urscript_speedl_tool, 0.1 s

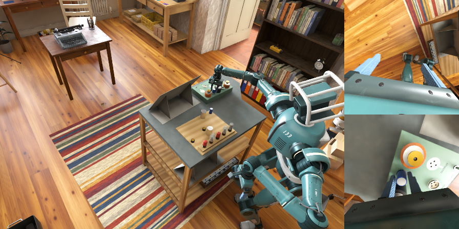R 420 1191 1514, 0 100 -1, -94 0 35, 32. L 410 1074 571, 0 100 0, 1 0 100, 110. Base. Camera 1282, 4 70 71, 100 -5 0

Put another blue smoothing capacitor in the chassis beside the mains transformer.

speedl(in_tool([0.035, -0.006, -0.166, 0.00, 0.00, 0.00]), a=5) # right
rq_move(180) # right
speedl(in_tool([0.000, 0.000, 0.000, 0.00, 0.00, 0.00]), a=5) # left
rq_move(0) # left
set_base([0.000, 0.000, 0.00])
